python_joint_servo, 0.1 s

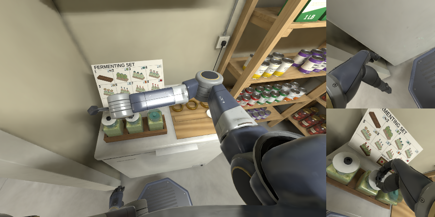R joints 4 82 -89 97 44 -97 95, 463 53 1018, 3 0 -100, 100 -9 3, 13, tips 16 34 123, 23 62 124, 6 63 124, -10 43 56, -22 42 51. L joints 87 -21 7 52 57 -50 -138, 171 237 520, 0 0 -100, -100 1 0, 96, tips 15 12 123, 21 -106 124, 4 -106 125, -13 -107 122, -28 -104 102. Torso joints 627. Base. Head -14 52. Camera 105 -18 1482, 60 -15 -79, -25 -97 0
right.servo_j([0.066, 1.440, -1.545, 1.688, 0.771, -1.691, 1.653])
right.gripper.move(0.013)
right.move_thumb(0.016, 0.034, 0.123)
right.move_index(0.023, 0.062, 0.124)
right.move_middle(0.006, 0.063, 0.124)
right.move_ring(-0.010, 0.043, 0.056)
right.move_little(-0.022, 0.042, 0.051)
left.servo_j([1.510, -0.371, 0.114, 0.903, 0.989, -0.865, -2.417])
left.gripper.move(0.096)
left.move_thumb(0.015, 0.012, 0.123)
left.move_index(0.021, -0.106, 0.124)
left.move_middle(0.004, -0.106, 0.125)
left.move_ring(-0.013, -0.107, 0.122)
left.move_little(-0.028, -0.104, 0.102)
torso.move(0.627)
base.move(0.000, 0.000, 0.000)
head.move(-0.250, 0.901)

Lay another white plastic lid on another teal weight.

right.servo_j([0.123, 1.417, -1.523, 1.742, 0.746, -1.641, 1.682])
right.gripper.move(0.000)
right.move_thumb(0.015, 0.046, 0.119)
right.move_index(0.022, 0.058, 0.123)
right.move_middle(0.006, 0.055, 0.121)
right.move_ring(-0.011, 0.042, 0.056)
right.move_little(-0.021, 0.041, 0.052)
left.servo_j([1.510, -0.371, 0.116, 0.902, 0.990, -0.866, -2.419])
head.move(-0.248, 0.900)
